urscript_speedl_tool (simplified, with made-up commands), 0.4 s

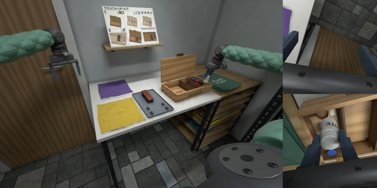R 533 376 853, -10 98 18, -90 -1 -44, 33. L -436 275 634, 0 100 0, -82 0 -57, 110. Base. Head -35 32. Camera 522, 0 54 84, 100 0 0

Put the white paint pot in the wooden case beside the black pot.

right: speedl(in_tool([0.017, -0.036, 0.108, 0.00, 0.00, 0.00]), a=5)
right: rq_move(193)
left: speedl(in_tool([0.000, 0.000, 0.000, 0.00, 0.00, 0.00]), a=5)
left: rq_move(0)
set_base([0.000, 0.000, 0.000])
set_head([0.00, 0.00])
